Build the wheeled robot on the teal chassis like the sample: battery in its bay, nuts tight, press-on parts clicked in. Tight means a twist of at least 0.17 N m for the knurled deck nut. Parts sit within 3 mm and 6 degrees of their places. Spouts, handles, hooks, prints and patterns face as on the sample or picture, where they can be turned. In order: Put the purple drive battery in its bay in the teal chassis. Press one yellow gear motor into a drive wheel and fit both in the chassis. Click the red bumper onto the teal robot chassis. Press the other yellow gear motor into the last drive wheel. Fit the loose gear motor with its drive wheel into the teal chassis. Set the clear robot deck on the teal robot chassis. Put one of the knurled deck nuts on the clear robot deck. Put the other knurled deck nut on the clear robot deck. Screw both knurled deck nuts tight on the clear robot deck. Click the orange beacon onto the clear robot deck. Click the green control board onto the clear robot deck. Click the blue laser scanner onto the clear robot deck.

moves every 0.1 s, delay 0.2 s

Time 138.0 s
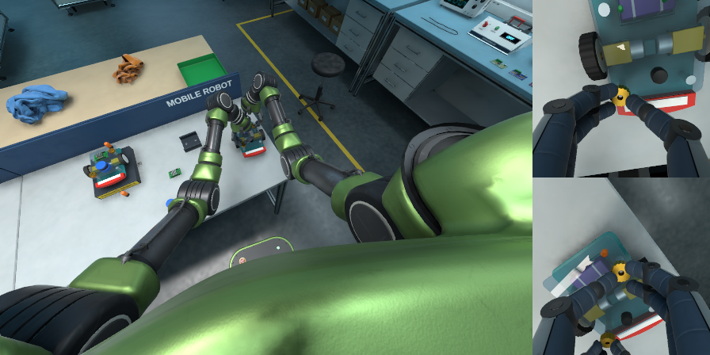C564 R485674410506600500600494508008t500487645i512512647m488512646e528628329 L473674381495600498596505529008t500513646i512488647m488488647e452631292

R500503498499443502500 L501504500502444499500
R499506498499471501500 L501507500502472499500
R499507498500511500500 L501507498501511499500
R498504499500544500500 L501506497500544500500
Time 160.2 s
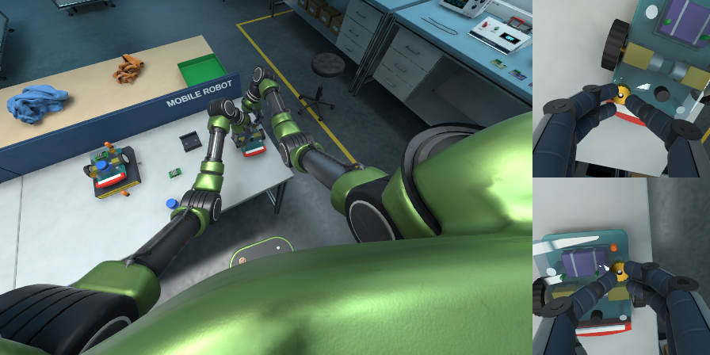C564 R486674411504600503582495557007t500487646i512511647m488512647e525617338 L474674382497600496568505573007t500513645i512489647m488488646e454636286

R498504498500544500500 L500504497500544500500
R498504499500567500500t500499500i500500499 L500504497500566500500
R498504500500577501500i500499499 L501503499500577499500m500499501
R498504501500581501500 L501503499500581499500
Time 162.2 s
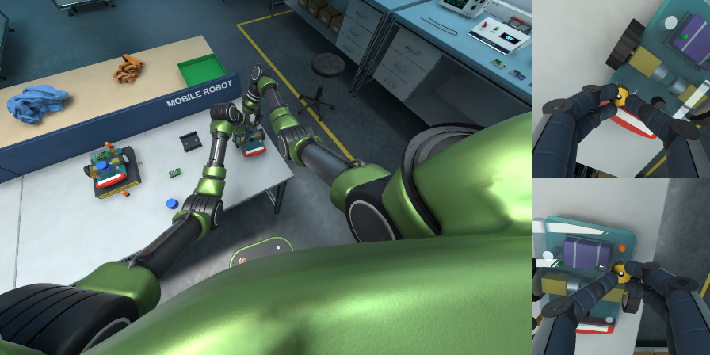C564 R485676411504600502587495548007t500488645i512512648m488512647e527622335 L474676382496600498575504566006t500513646i512489646m488490646e453635289

R498503502501578501500t500499501i500499499 L500502498499578498500m500497501
R499499501501558502500i500498499 L501498498499558498500m500497502
R499495501501530502500t500498501 L501494499499530497500m500496502
R500494499501491501500 L501494500500491498500i500498502
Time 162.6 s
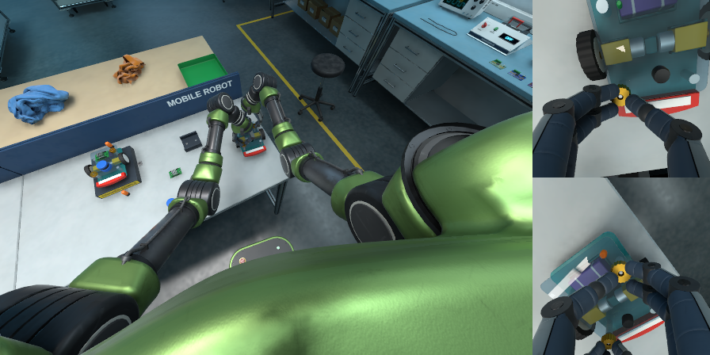C564 R485676412505600498594494467007t500488645i512513647m488512647e528632326 L474676382495600501599506488006t500513645i512490646m488490646e452625299

R500494498501458500500i500497499 L500494500500458499500i500499501
R500495497501435500500i500498499 L500496499500435500500m500501500
R500497496500424500500t500501500i500499500 L500497498500425499500i500501499
R500497497500420501500i500501501 L500498499501421499500m500501499
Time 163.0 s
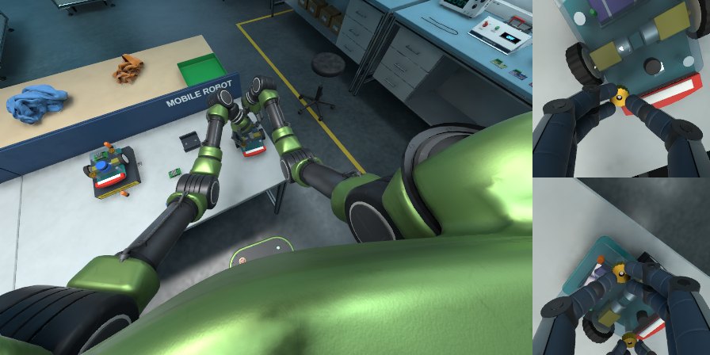C564 R485675410505600499597495477008t500486646i512511646m488512647e528629327 L474674382495600500600505498009t500513645i512487648m488487647e452629294

R500499498499423502500 L500500500501424499500
R500502498499444502500i500501500 L501503500502444499500
R500506497499472502500 L501507500502472499500
R499506498500511501500 L501507498501511499500
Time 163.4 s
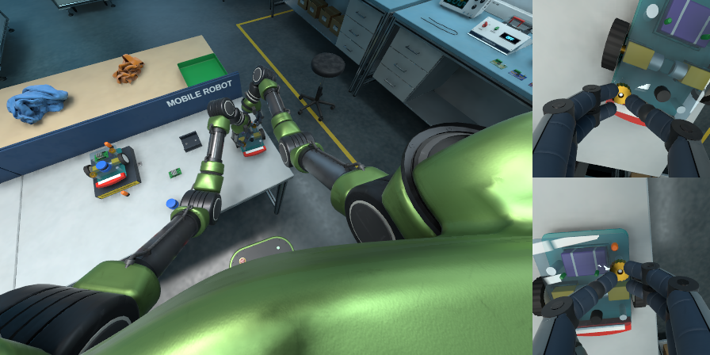C564 R486675411504600503582495557007t500487646i512512647m488512647e525617338 L474674382497600497568505573007t500513645i512489647m488488646e454636286

R499504499500544500500 L501505497500544500500
R498504499500567500500t500499500 L500504497500566500500
R498504500500577500500 L501504498500577500500m500499501
R498504501500581501500t500499500 L501503499500581499500
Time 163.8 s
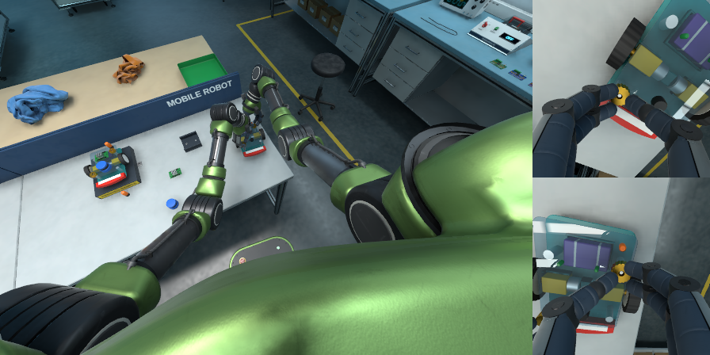C564 R485676411504600503587495548006t500488646i512512646m488512647e527622335 L474676382496600498575504566007t500513645i512489646m488489646e453635289

R498503501500578501500i500500501 L501502499499579498500t500500501
R498499501500558502500t500499500 L501498499499558497500i500499502
R498495500501534502500i500501501 L501494499499534497500
R499494500 L501494498499515498500i500499502
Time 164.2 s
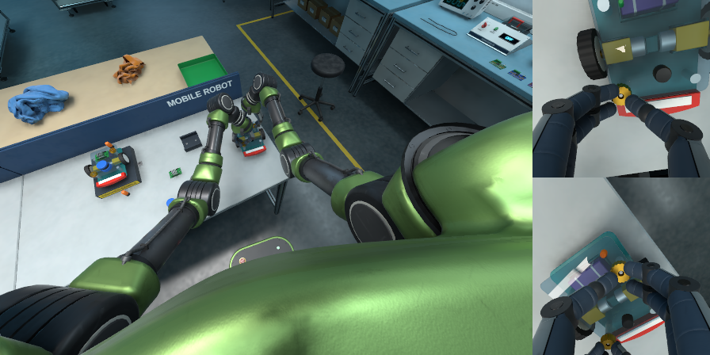C564 R485676412505600498594494467007t500488645i512511646m488512647e528632326 L474676383495600501599506488007t500513645i512489646m488488647e452625299

Ri500501501 Li500499501
hold
Li500500499
R499498498i500500499 L500498498
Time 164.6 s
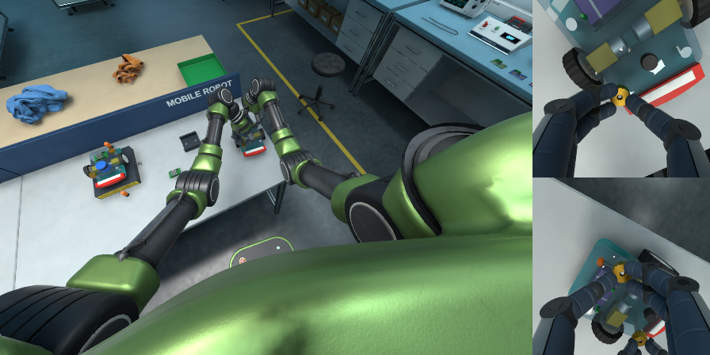C564 R485675411504600498586496449008t500487645i512512647m488512647e528633323 L474675381497600501595504469008t500513646i512488648m488488647e452623299

hold
L500499499
hold
R500499498500487500500 L500499499500487500500
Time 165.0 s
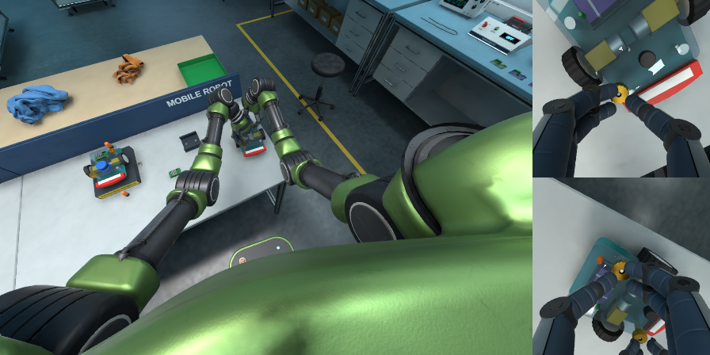C564 R485674411503600498586496449008t500487645i512512646m488512647e528633323 L474674381497600501595503468008t500513646i512488647m488488647e452623300

R500499498500463500500 L500499501500464501500
R501499498500441500500 L499500501500441501500
R501499498500427500500 L499499501500428500500
R501498498500422501500 L500499501501422500500
